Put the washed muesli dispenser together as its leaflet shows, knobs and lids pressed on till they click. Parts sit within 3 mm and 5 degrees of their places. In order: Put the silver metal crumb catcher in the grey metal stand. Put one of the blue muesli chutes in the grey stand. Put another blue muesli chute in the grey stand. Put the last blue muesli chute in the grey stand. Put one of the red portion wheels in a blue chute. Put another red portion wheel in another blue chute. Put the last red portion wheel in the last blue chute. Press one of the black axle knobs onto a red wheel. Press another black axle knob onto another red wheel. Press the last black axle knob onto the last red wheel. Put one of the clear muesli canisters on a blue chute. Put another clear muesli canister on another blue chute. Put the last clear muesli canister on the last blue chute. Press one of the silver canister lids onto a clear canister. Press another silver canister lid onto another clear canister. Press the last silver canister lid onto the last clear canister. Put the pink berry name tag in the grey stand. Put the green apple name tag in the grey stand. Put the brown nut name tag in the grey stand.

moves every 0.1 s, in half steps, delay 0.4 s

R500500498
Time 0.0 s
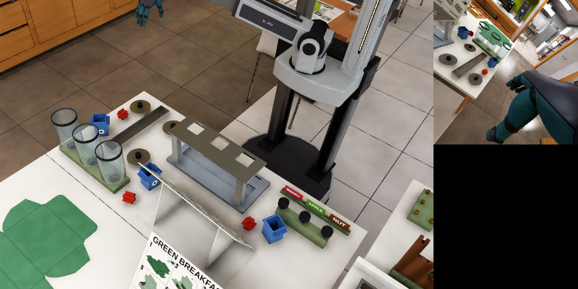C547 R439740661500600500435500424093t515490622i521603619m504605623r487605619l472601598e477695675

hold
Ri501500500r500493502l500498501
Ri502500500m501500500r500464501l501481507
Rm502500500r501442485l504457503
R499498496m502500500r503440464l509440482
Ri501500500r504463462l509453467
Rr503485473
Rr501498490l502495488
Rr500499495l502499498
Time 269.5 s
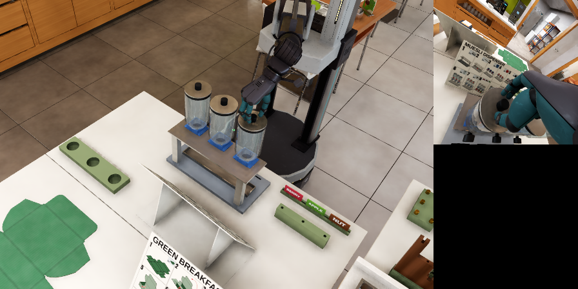C547 R542723489501600497415499448040t515519622i523573623m506574623r492529571l482531562e568681531

Rl500500502
hold
R500498500t500502500m500499500l500500502
R512486502496498499500t500505500i500497500m500496500
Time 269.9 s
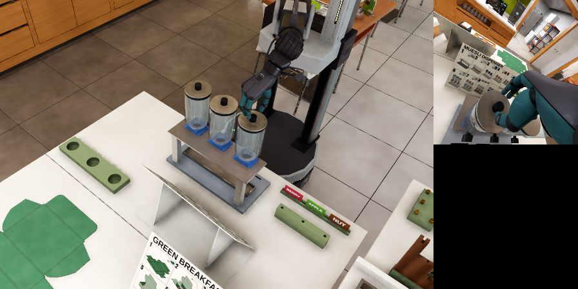C547 R542718489501600497415499448040t515520622i523575623m506575623r491531578l482532569e568676531

R533474503493496495500i500493500m500496500
R563482502489492492500t500504500i500492500m500496500
R585502499486488490500t500504500i500497500m500496500
R593528497484488488500t500504500i500497500m500496500
R588550496484488488500t500503499i501500500m500499500r500500499
R576570496486488488500t501507498i500496500m500497499r500499497l501500498
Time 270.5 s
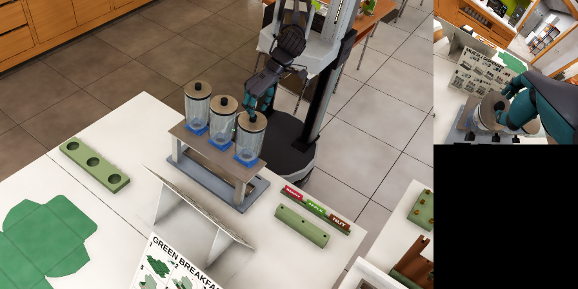C547 R544716489502600495415499447035t515523622i523573623m506572623r491531578l482532570e571674533

R562584496486490486500t500501500i500499500m500499500r500500499l500500501
R552594498488490486500t500502500m500498500l500500501
R542596497488490488500t499497501m500501501
R534602497488490488500t500501500i500499500m500499500
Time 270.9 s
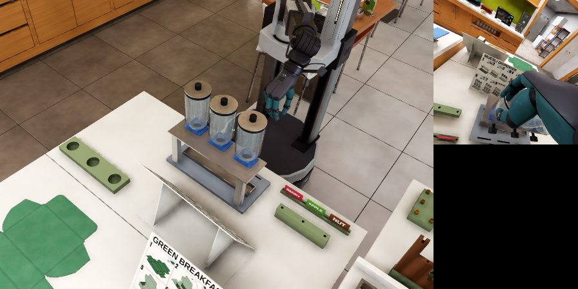C547 R565720488511598484420499440024t515529622i524567623m506567623r491531578l482532570e583680539

R528606496488492488500t500498500i500501500m500500501
R523606494490492487500t500499500i500501500
R519608495490490489500i500501500
R517610493490490489500
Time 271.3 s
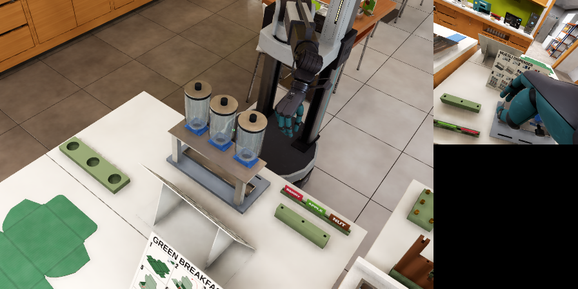C547 R577739487520595476425500434020t515531621i524566623m506566623r491531578l482532570e588698544

R515608494490492487500m500500499
R513608492490492487500
R509608491490492489500
R507608491491492491500
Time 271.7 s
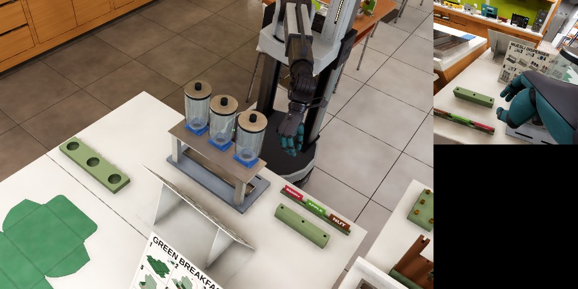C547 R583758486529591471429501430022t515530621i524566623m506566623r491531578l482532570e588719547

R505606491493494493500
R503590495495496495500
R500566498497498496500
R498536500498498498500
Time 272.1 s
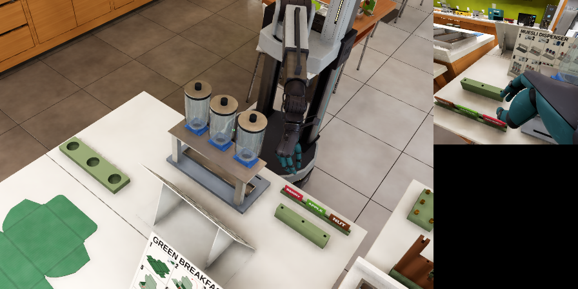C547 R588784483539586467434501425022t515529621i524566623m506566623r491531578l482532570e587740548

hold
hold
hold
hold
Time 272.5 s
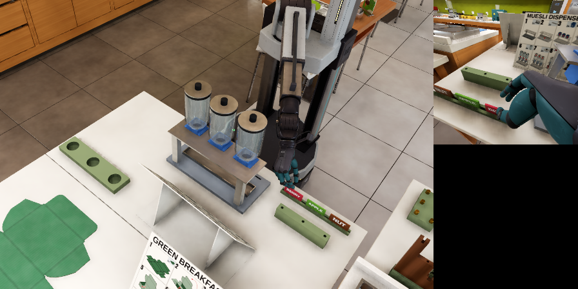C547 R589802482544583465437500423022t515529621i524566623m506566622r491531578l482532570e586757547

R498516498m500499500
R498532498t500504500i500497500m500496500
R498540498
R498538498i500496500m500496500
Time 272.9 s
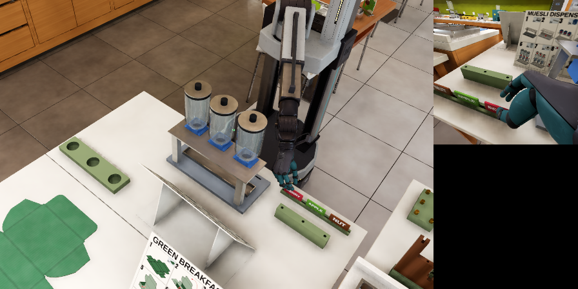C547 R589804482544583464437500422022t515529621i524566623m506566622r491531578l482532570e585759548

R498524500t500503501i500496500m500496501
Ri500496499m500496500
Rt500503500i500496499m500495500
Rt500505500m500495500
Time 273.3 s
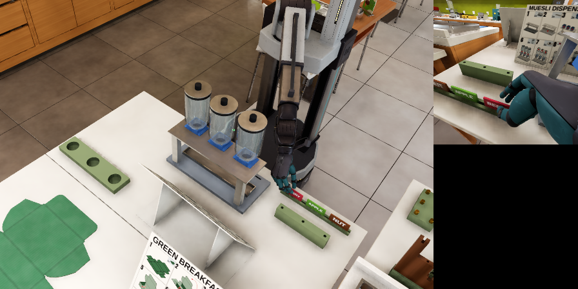C547 R589811482544583465437500422016t515533621i524564623m506562623r491531578l482532570e585763547

Rt500505500i500501500m500495500
Rt500504500i500501500m500495500
Rt500499500m500500499
Rm500500499
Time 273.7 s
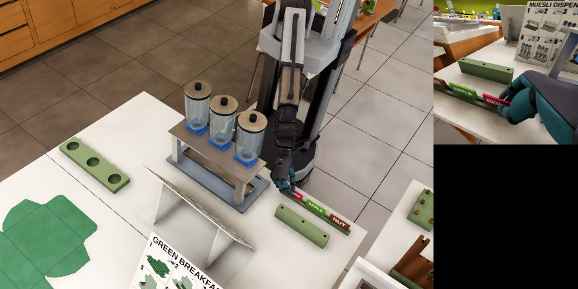C547 R589812482544583464437500422009t515535622i524559622m506558623r491531578l482532570e585766547

Ri500502501
Rt500508498i500503501m500495499r500500499
Rt501514495i499499500m500492497r500499496l501500497
Rt501517493i499496499m499490496l502499496
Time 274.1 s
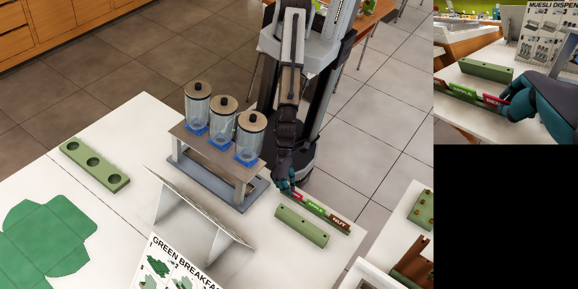C547 R589812482544583465437500422006t515537623i524559622m506555623r491531578l482532570e585766547

Rt501514494m499489495r500499496
Ri500497499m498487494r500499496l502500496
Rr500499496l501499496
Rr500499496l501499496
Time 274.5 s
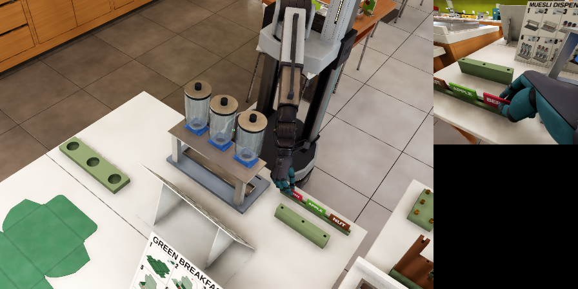C547 R589812482544583465437500422003t516540622i523560622m507555624r491531576l482532568e585766547

R498496500r500499496l501499496
R496478503500502500500m501487494r500499496
R493460509r500499496l500500498
R478456540499502506500r500499496l500501498
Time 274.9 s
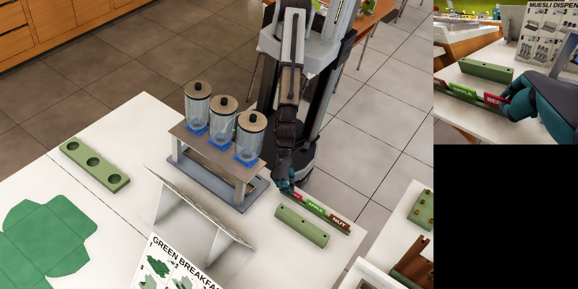C547 R589812482544583464437500422001t515541621i523558622m504555624r492529572l483531563e585766547

R461468573496500511500
R446480592494500513500i499496499m499490495r500500497l500501499
R436492595496502513500
R427500587496502515500
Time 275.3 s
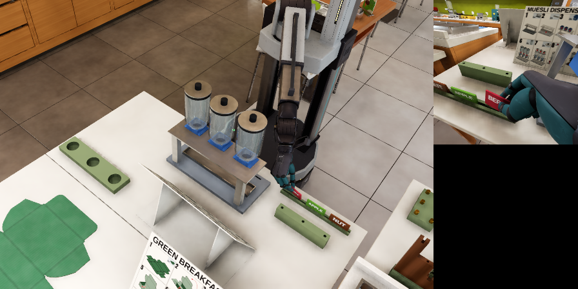C547 R588807483543583464437499423001t516541622i523560622m506553623r492528568l483530559e585762548

R417504576498502514500t499513495r500501498
R404504558498500512500
R398506536498500512500
R419510503499500508500
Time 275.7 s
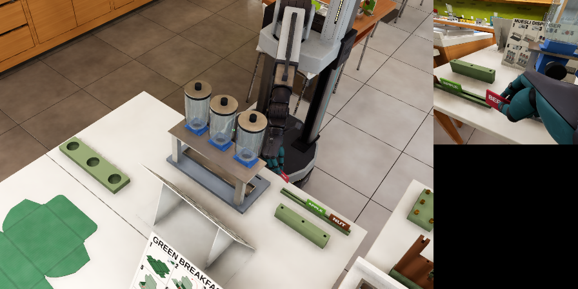C547 R576804502535585461436491423001t517541622i523560622m506553623r492528566l483531557e580759566

R444514481501500504500
R471510480
hold
hold
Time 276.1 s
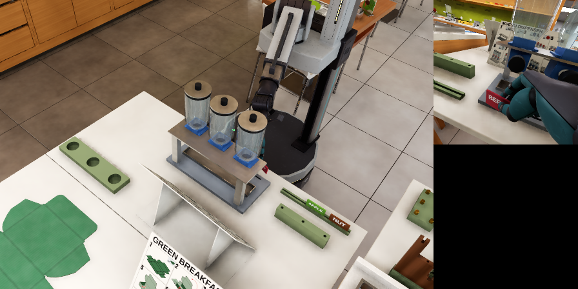C547 R559804512527587459437484424001t516541622i523560622m506553623r492529565l483531557e568760578

R498500500t498512495r500500498
hold
R498500500496496503500
R498500500495492505500
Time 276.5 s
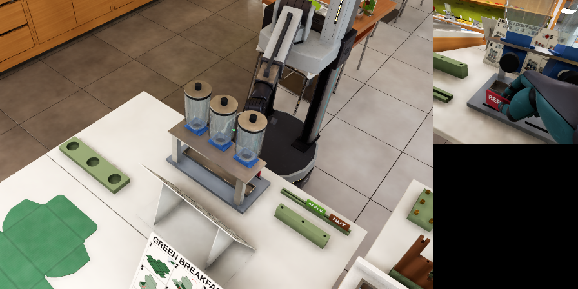C547 R552806509526588459438483424001t516541622i523560622m506553623r492529565l483531557e562761575

R498500500493490507500
R500500500493490507500
R500500502493490507500
R498502502493490507500
R498502502493490507500
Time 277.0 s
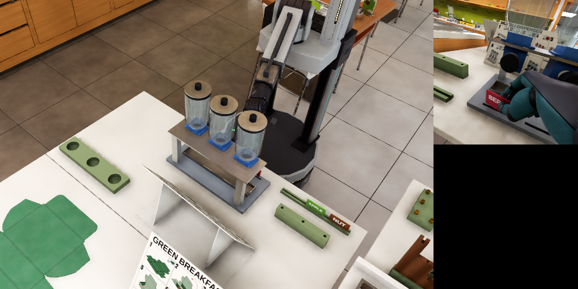C547 R552806509525587458439481423001t516541622i523560622m506553623r492529564l483531557e562762575

R498500500493490507500
R498500500493490507500
R498500500493490507500
R498500502493490507500t497511495m499489494
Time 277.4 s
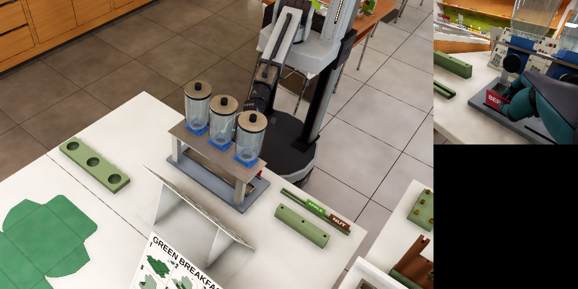C547 R552806509523587456447473419001t516541622i523560622m506553623r492529564l483531557e561764577

R498500502493490507500
R498502500493490505500
R498502498493490507500
R497504496495494507500
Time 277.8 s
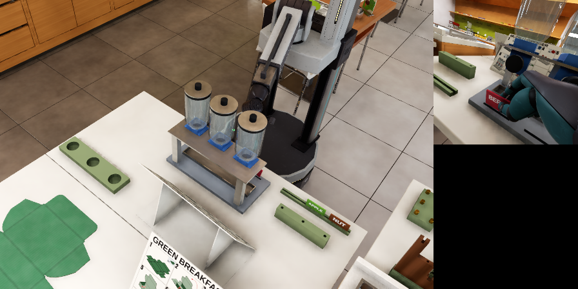C547 R552807509522586453455466417001t516541622i523560622m506553623r492529564l483531557e560766578

R499506494497498507500
R499508494499500506500
R500508498
R500506500504500499500
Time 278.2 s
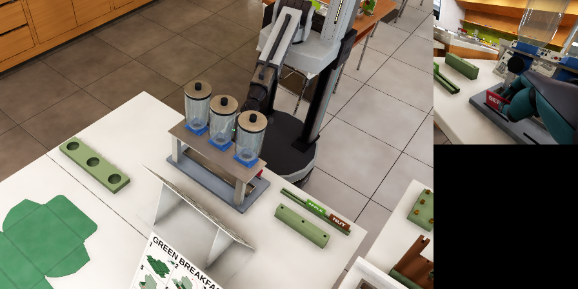C547 R552807509520584451463460416001t515540622i523559622m505553623r492529564l483531557e558768579

R500506502
R500504502505500495500
R500502500507500493500
R497502494511500490500
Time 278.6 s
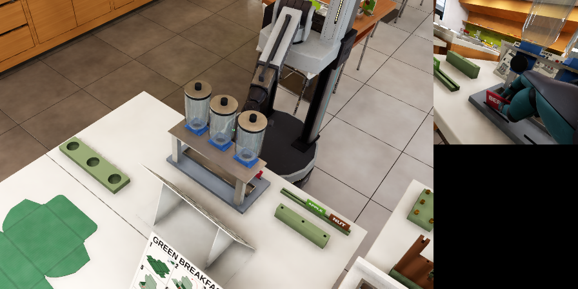C547 R552808508517585450466457416001t515540622i523559622m505553623r492529564l483531557e559770579

R494504491512500488500
R496504490510500488500
R498504490506500489500
R495508495499500484500
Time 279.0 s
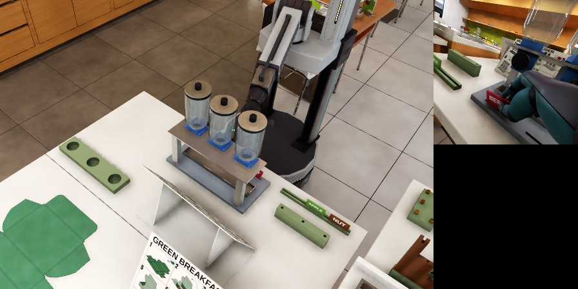C547 R553809509520586453464462415001t515540622i523559622m505553623r492529564l483531557e559769578

R488512502492498477500
R486512504493498479500
R488510504494500485500
R492506503
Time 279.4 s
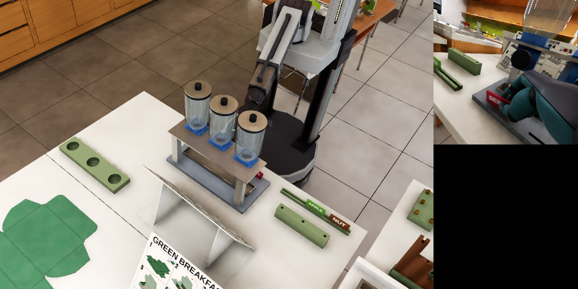C547 R553810507527587459462471412001t515540622i523559622m505553623r492529564l483531557e556768574

R496502501499500496500
hold
R498500500500500500500
hold
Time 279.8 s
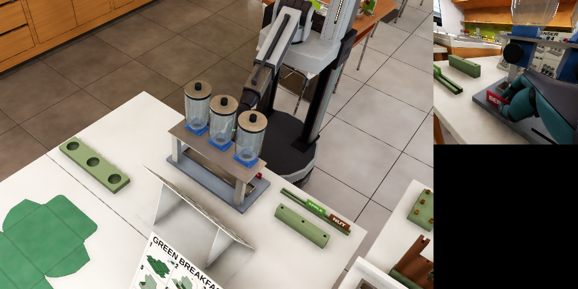C547 R552812507539581456458473413001t515540622i523559622m505552623r492529564l483531557e551772575

hold
Rt498509497m501492496
R496498501t499503499i500499500m500497499r500500499
Rt500499500i500501500m499500500r500499500
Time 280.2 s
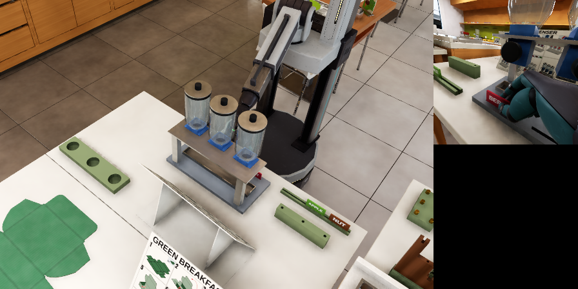C547 R551813507540580455458473413001t515540622i523559622m505552623r492529564l483531557e550773575

Rm499501500r499500500
Ri500501500r500500499
Rt499499500i500501500m500501500r500501500
R498496500t499497500i500503500m500503500
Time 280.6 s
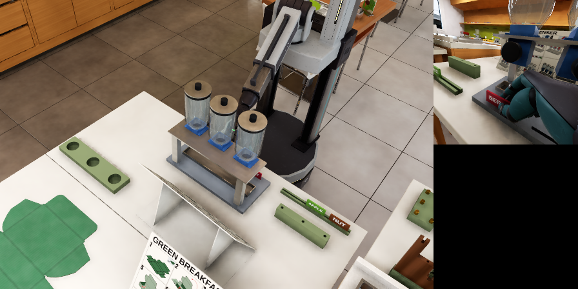C547 R551813507540580455458473413001t515540622i523559622m505553623r492529564l483531557e550773575

R498492500498500500500t499492499i500507500m500508499r500500503l500500503
R500486500493500505500t500493500i501508501m501509500r499501505l500500505
R500478500487500510500r499501505l500500509
R500472502486500512500i501502500m501503500l500500505
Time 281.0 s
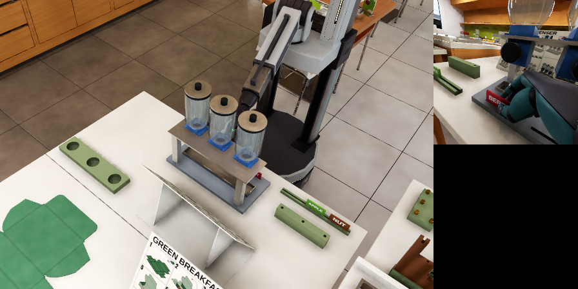C547 R551812507540580455458473413005t516538622i523561622m504554623r492528565l483531557e550773575

R499470504484500513500i500499500m501501500r500501503l500500506
R498482502489500508500r500501503l500500505
Ri500498500r500501503
Ri500498500r500501503
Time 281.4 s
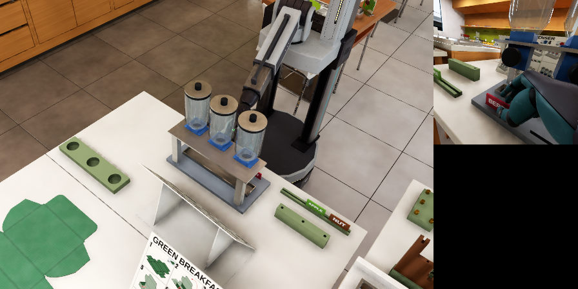C547 R551809507537579452459467415020t515531622i524569623m505563623r492529570l483531562e551772576

R498500500i500497500l500501502
R500498502t500499500i500499500m500502500r500500502
R510492515
R526486526l500501502
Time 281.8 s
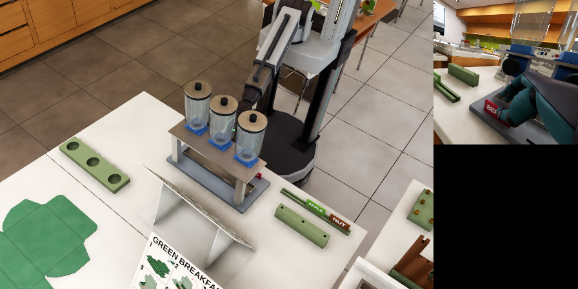C547 R551805507532578446461459418021t515530622i524568623m506564623r492531575l482531568e553771579

R554490522503504495500
R578498504509510491500
R589502476513510490500
R589500449515510490500
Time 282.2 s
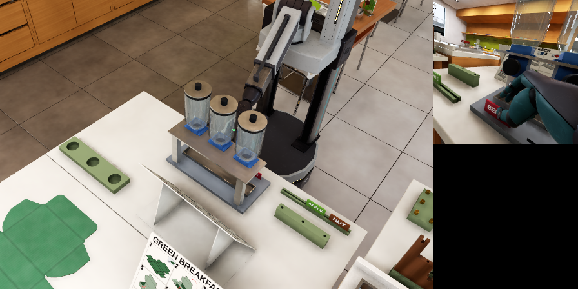C547 R552805508532578446461459418022t515529622i524566623m506566623r492531578l482531569e554770580

R582494430514510488500
R575488421514510488500
R570486418514510488500
R568488416514510488500
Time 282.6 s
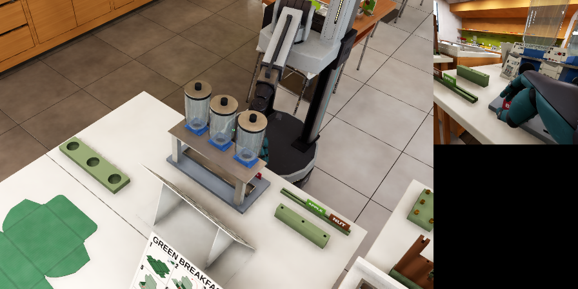C547 R565804511533578448456464418022t515529622i524566623m506566623r492531579l482532571e568767581

R568490416514510488500
R568494416515510490500
R568500418515510490500
R566504421512508488500
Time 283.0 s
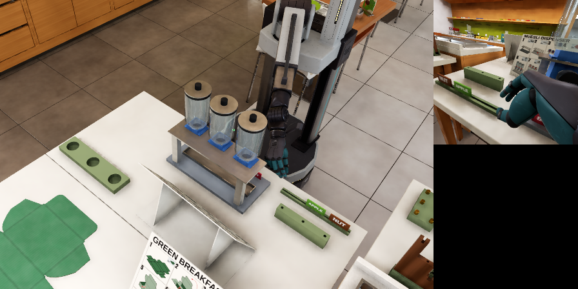C547 R584802494537581454447478418022t515529622i524566623m506566623r492531579l482532571e582763564

R553512439511508490500
R537516456509506492500
R517510477
hold
